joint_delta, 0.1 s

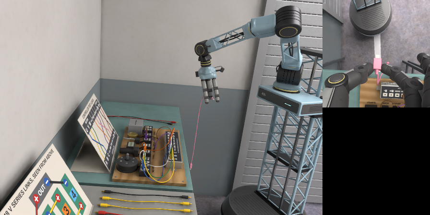R joints -42 52 -78 119 -131 -74 51, 533 -109 1113, -23 9 -97, 38 93 0, 11, tips 0 -17 175, 30 95 176, 0 18 177, -30 94 177. Torso joints 626. Base. Camera 1511 1387 1612, -39 -86 -32, -92 38 8

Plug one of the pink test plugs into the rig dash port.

R466513514478558531539489t500520490i500501500m500464481r500500500 B500500500
